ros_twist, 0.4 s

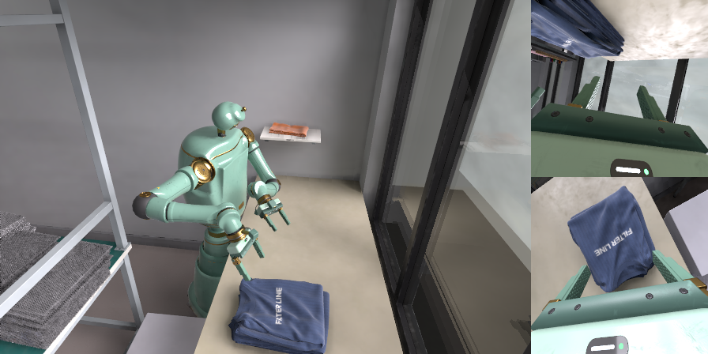R 443 -497 1083, 47 -1 -88, -3 -100 -1, 110. L 429 -165 1025, 75 -46 -48, 52 85 0, 66. Base. Camera 783 -1258 1877, -32 82 -47, 93 37 1

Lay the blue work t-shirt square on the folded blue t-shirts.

finished: true
